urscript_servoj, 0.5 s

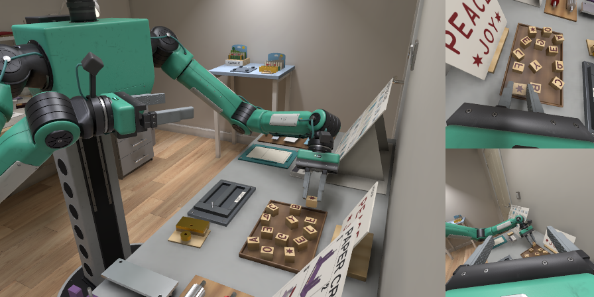R joints 34 42 -18 120 -76 51 -31, 546 -126 376, 28 96 -7, 96 -28 0, 110. L joints 39 28 -26 79 -109 81 -53, 698 208 61, 19 -60 -77, -95 -30 0, 27. Torso joints 670. Base. Camera 1024 -542 562, -59 69 -41, 77 64 -3
servoj([0.5869, 0.7307, -0.3072, 2.0990, -1.3269, 0.8935, -0.5398]) # right
rq_move(0) # right
servoj([0.6750, 0.4958, -0.4590, 1.3846, -1.9072, 1.4159, -0.9261]) # left
rq_move(193) # left
set_torso([0.670])
set_base([0.000, 0.000, 0.0000])

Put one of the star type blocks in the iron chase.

servoj([0.5872, 0.7305, -0.3074, 2.0979, -1.3267, 0.8938, -0.5404]) # right
servoj([0.4286, 0.6350, -0.4015, 1.8684, -1.8876, 1.4393, -0.7090]) # left
rq_move(255) # left
set_base([0.000, 0.000, -0.0002])
